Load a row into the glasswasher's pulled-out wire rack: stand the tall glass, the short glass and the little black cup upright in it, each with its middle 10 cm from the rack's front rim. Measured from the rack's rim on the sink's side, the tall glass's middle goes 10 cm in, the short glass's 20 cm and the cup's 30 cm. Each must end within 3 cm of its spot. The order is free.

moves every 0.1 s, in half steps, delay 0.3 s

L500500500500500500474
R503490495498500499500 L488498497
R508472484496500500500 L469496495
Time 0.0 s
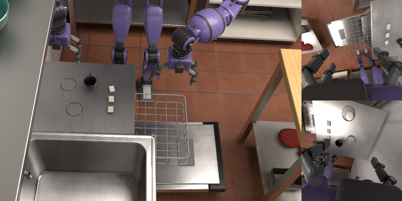C556 R438818507500600500400500498128e395767580 L556832499500600500400500498128e614775560

R513448468493502501500 L445492490
R517430455488502501500 L426490483498502499500
R517418448484502501500 L410486480494508499500
R516412446480502500500 L404486480489514499500
R515408445478502501500 L399484480486518502500
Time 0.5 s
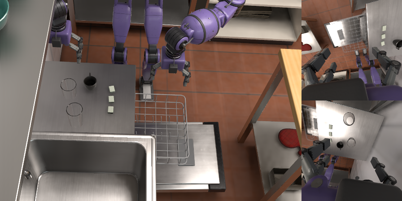C556 R440808501500600494400500499128e399764576 L545830496500600500400500499106e605775555

R514408447478504501500 L399486480484518501500e436488477
R513406449478504501500 L402486479483520503500
R509404451475504502500 L402484479482524505500
R509402456475502502500 L400484478482524505500
R510400460475502502500 L400484478480524504500
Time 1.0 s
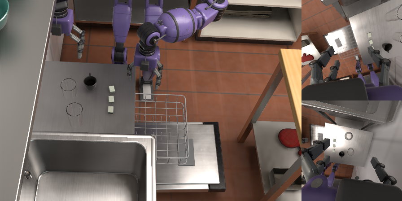C556 R444782486499597475400500502128e406756569 L518827490498599488401500515102e587774548

R505398465475504502500 L400484478480526506500
R505398471475504502500 L401486480481526509500e445492494
R504396478478504501500 L402486479481526509500
R503394484478502501500 L400484478482524509500
R501394489479502501500 L399484480484524510500
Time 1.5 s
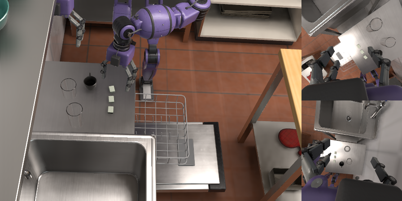C556 R446754476497589454400499506128e412745565 L490822485489596473408500538102e569772545

R499498497500500500500 L540506505503492497500e527500499
R500500500500500500500
L545506503504492500500
R504498502
L499500502
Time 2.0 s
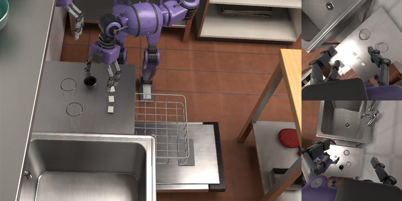C556 R445749474496587451400499507128e413743565 L484821483486594469410501544102e565772545

R500500496497502501500 L494500499500502500500
R497498483493504501500 L478498496
R492496470488506501500 L460494492497506503500
R484492457482508501500 L440490487491510505500
R482486450477510502500 L426488483489514506500
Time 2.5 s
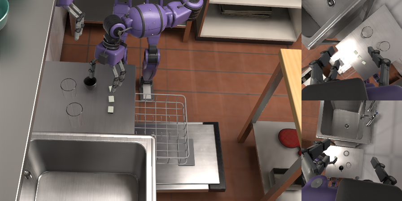C556 R446748472495585448400499508128e414743565 L481821483485594469410500545102e562771545

R482482450477510502500 L415486485488518508500
R485482456477508502500 L415486485488520508500
R487488465481508502500 L419486484488518508500
R490494478488506501500 L430488485490512507500
R496496489 L446490488493508506500
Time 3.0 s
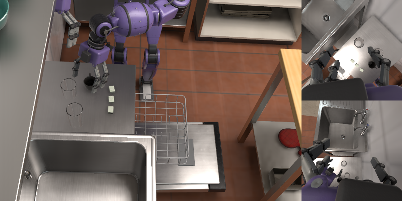C556 R442744460489574434401500517128e415744563 L461818479475590464418500557102e547771546

L468494494
L487498499
L498498499
hold
hold
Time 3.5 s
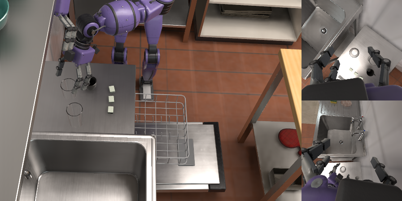C556 R440744457487571431402500519128e415744563 L449816476470587462422500563102e536770549

R500504500 L498506499
R501518498e496512498 L500518500e504524495
R500534496502500501500e495526496 L499532502502502501500e504550491
R498546495e494540493 L500546500e505570489
R499546497e491544496 L499548497e502574490
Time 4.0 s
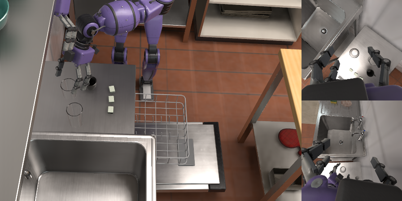C556 R441745457487571430402500519128e415745563 L449818476469587462422500563102e536772549

R499552502e488548497 L500552500e502576492
R499544502e490546498 L500544500e501568494
R502536501e495540496 L500536500e501556494
R502534501e495536496 L500534500e501550494
R500534500e495536496 L500534500e501550494
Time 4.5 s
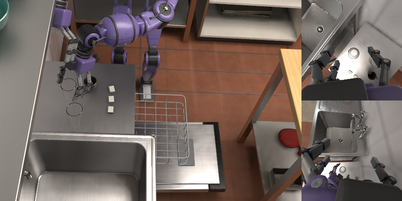C556 R440759456486571431402500519128e412758562 L449831476469587463423499563102e537792547

R498536499e497540497 L500536500e500552496
R500534500e497538497 L500534500e500550496
R500536500e495540497 L498538499e497552497
R499538502e495540497 L501538498e497552497
R499536502e495540497 L500538500e499554497
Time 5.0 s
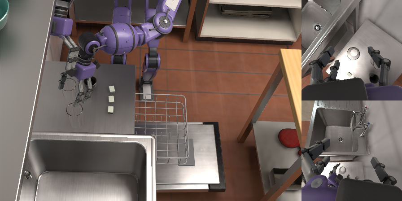C556 R440769456486571431402500519128e411768561 L449841476469587463423499563102e537806545

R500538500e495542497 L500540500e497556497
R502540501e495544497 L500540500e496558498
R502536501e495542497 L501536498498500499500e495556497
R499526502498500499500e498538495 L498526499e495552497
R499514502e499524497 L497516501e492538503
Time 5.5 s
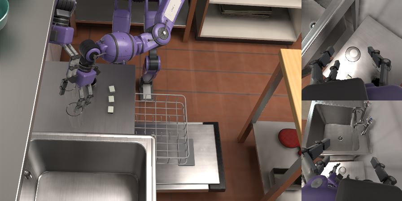C556 R440780456486571431402500519128e410780560 L449852476469587463423499563102e536821544

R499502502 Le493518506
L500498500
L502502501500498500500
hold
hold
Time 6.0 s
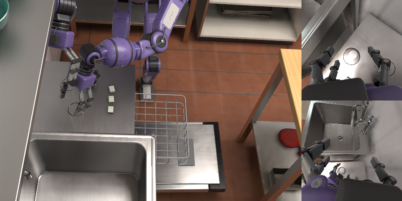C556 R440783457487571430402500519128e410785559 L449856476469587462423500563102e534829544

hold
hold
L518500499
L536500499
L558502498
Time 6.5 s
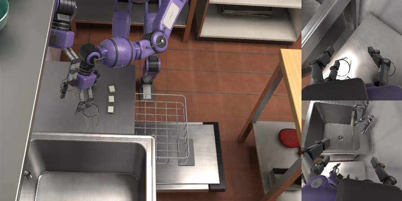C556 R440783457487571430402500519128e410785559 L449856476469587462422500563102e534829544

L571508500
L563536498
L540568499500502500500
L518580499
L504572500500500500480
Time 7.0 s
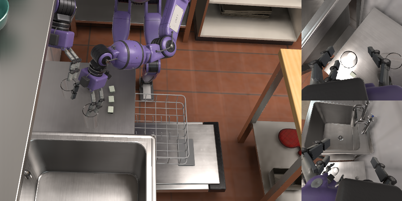C556 R440783457487571430402500519128e409785559 L464859476469587461422500563102e547837543

L500554500
L500536500
L500518500
hold
hold
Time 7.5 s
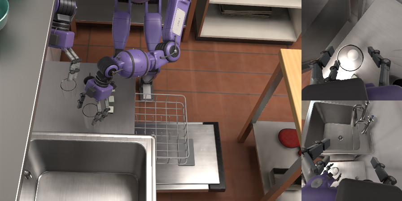C556 R440783457487571431402500519128e410785559 L466875476468587461423500563102e551847547

L502500501500500500460
L500500500500500500460
L500500500500500500460
L499502502500500500490
L500502500500500500490
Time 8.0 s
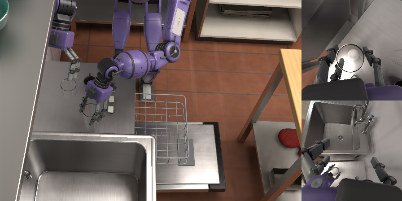C556 R440783457487571431402500519128e410785559 L466876476468587461423500563067e551847547

L500500500500500500490
L500494500
L500484500
L500468500
L500456500
L500454500
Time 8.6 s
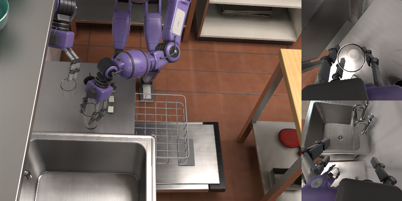C556 R440784457487571431402500519128e410785559 L466875476469587461422500563067e551846547

L500462500
L500476500
L500490500
hold
hold
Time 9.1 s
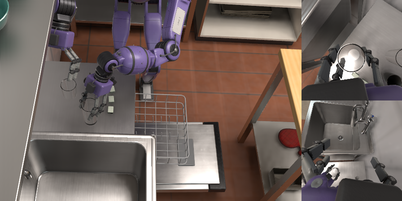C556 R440783457487571431402500519128e410785559 L466865476469587461423500563067e550842545

hold
L521498503500498500500e521504499
L542498504500496500500e540510499
L567500507502492501500e558520503
L588498510502488501500
L599498511500484500500
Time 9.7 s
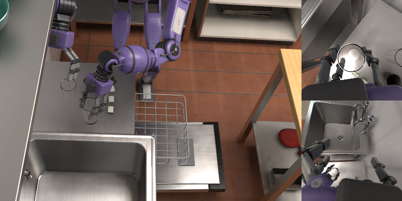C556 R440784457487571431402500519128e410785559 L469865476469586460422501562067e554843545

L603498510500482500500
L603498510501482498500
L603498510503480499500
L603498510502478501500
L605500511500476500500
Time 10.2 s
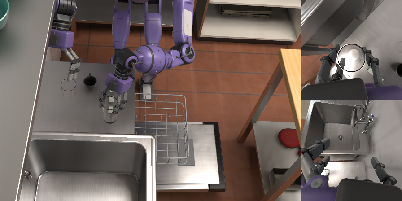C556 R440783457487571431402500519128e410785559 L494864479474586456414500551067e574850548

L605504511501476498500
L603510510501476498500
L603518510501476498500
L601526511500478500500e566514539
L594538511500478500500
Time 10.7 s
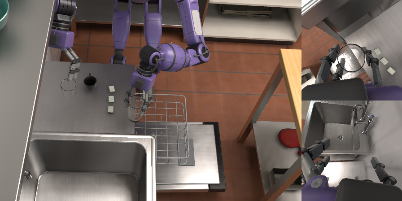C556 R440783457487571431402500519128e410785559 L522865482484586452405500532067e592855556

L591548509500478500500
L582560509501480498500
L573570510501482498500
L560580508501484498500
L550586506500486500500
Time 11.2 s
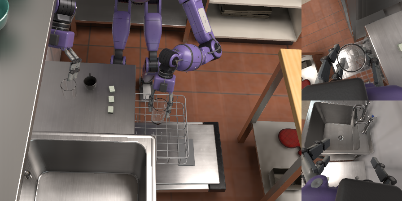C556 R440783457487571431402500519128e410785559 L549875485494586450401500511067e608861569

L538592504500490500500
L530596503
L519598502500498500500
L512600503
L503602503e490524526
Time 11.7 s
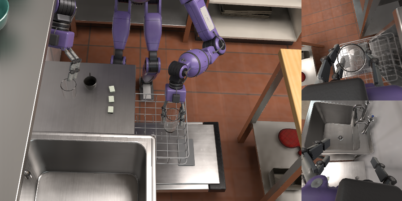C556 R440783457487571431402500519128e410785559 L563899486500586450400500499067e613870582

L499602502
L499600502
L497596501
L497582501
L497566501
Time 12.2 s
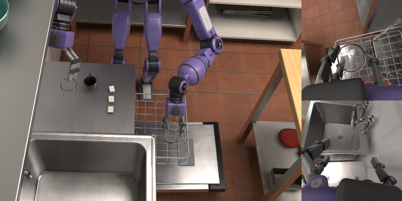C556 R440783457487571431402500519128e410785559 L565928487501587450400500498067e610877589

L497546501
L497530501
L497514501
hold
hold
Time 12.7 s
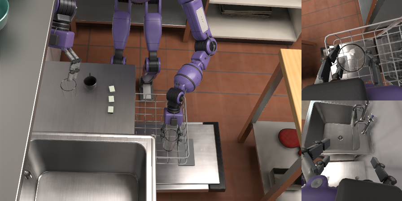C556 R440783457487571431402500519128e410785559 L565947487501586450400500498067e605881591

L500504500500500500523
hold
hold
hold
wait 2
L499496502500500500511
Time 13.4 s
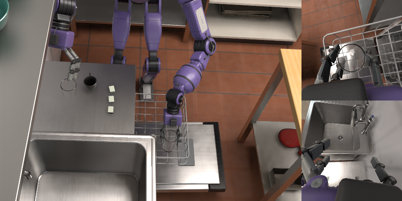C556 R440783457487571431402500519128e410785559 L565948487501586450400501499073e604881591

L498480499
L500460500
L500432500e524480491
L500412500
L499398497
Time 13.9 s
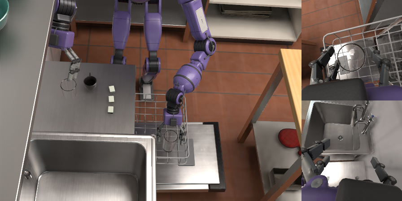C556 R440783457487571431402500519128e410785559 L565945487501586450400500499101e606881591

L498394499
L496392498
L496392500
L488394501502504501500e516466466
L481394502502510501500
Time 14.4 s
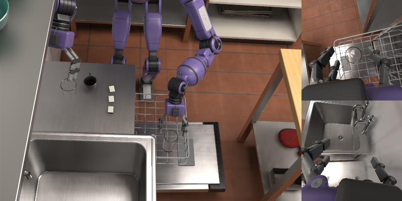C556 R440783457487571431402500519128e410785559 L565919487501586449400501499101e612874587

L471396504504516500500
L464398507504518500500
L454404509504522500500
L441410512504524500500
L429420515504526500500
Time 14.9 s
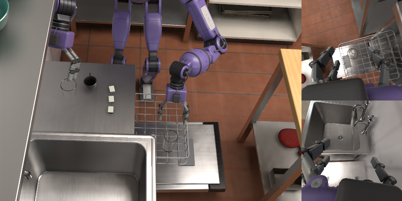C556 R440783457487571431402500519128e410785559 L560890488497587451400500507101e614864577

L419432518504530500500
L409446520505532498500
L402458521505530498500e450470450
R500500500 L397470523505532498500e461458451
L396480524504532500500e458464456
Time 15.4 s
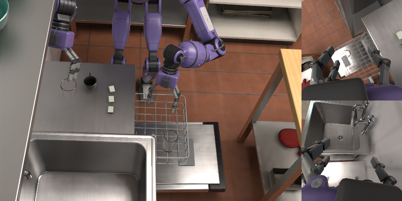C556 R440783457487571431402500519128e410785559 L541868492486589456405500532101e605856563

L396492524504532500500
L394498524505534498500
L394500524503534497500
L393500525503532499500
L395498526503530499500
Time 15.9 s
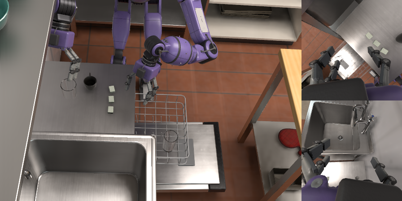C556 R440783457487571431402500519128e410785559 L513862499476591466419500559101e591849551

L396498524503530497500
L394500524503530497500
L394500524501528498500
L396500524501524498500
L396500524501522498500
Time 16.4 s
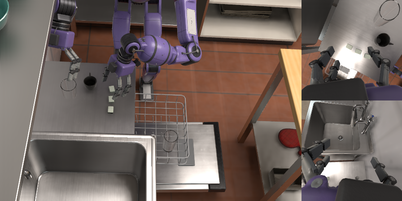C556 R440783457487571431402500519128e410785559 L483862505470593478440500580101e569845545

L396502524500520500500
L396504524500518500500
L403508523500512500500
L414514519500508500500
L439520512
